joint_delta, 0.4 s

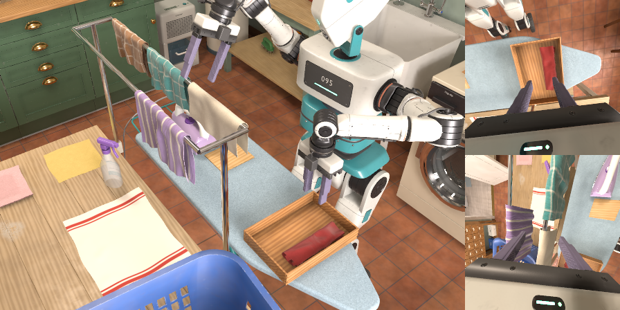R joints 141 7 -111 43 -63 97 127, 583 -123 1376, 45 -4 -89, -89 7 -46, 89. L joints 126 46 -114 100 -66 89 43, 450 240 1089, -1 -1 -100, 8 100 -1, 53. Torso joints 397. Base. Camera 1276 843 2102, -49 -58 -66, -76 65 -1

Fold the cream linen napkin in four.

R469494496486499497491503 B500500500
